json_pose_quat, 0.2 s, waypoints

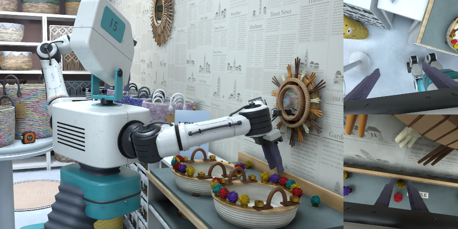R 625 -323 877, 36 -16 -92, -40 -91 0, 40. L 327 296 1156, 0 0 -100, 0 -100 0, 128. Base. Camera -646 -1027 1274, 70 70 -14, 71 -70 2
{"right": {"position": [0.625, -0.323, 0.877], "rotation": [0.042, 0.959, -0.202, 0.194], "gripper": 0.040}, "left": {"position": [0.327, 0.296, 1.156], "rotation": [0.000, 1.000, 0.000, 0.000], "gripper": 0.128}, "base": [0.000, 0.000, 0.000]}

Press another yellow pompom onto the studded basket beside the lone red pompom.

{"right": {"position": [0.624, -0.324, 0.858]}}
